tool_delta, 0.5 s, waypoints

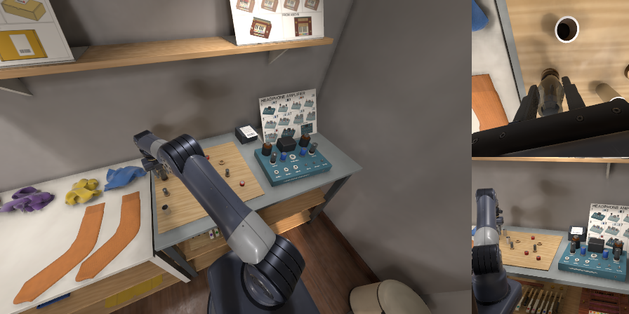R -378 657 519, 0 100 0, 83 0 56, 39. Base. Camera 1567, 0 72 70, 100 0 0

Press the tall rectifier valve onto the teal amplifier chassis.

R499503477500500500489 B500500500
